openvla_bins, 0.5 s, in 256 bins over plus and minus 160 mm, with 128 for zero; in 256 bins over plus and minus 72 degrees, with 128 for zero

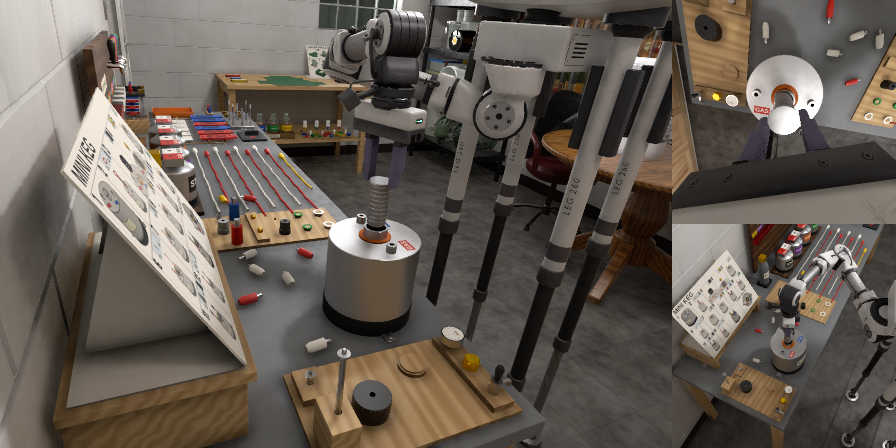R 78 -81 740, -8 90 43, -73 -34 59, 41. Base. Camera 518, 7 -90 -43

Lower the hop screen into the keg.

128 133 132 128 128 128 85 128 128 128
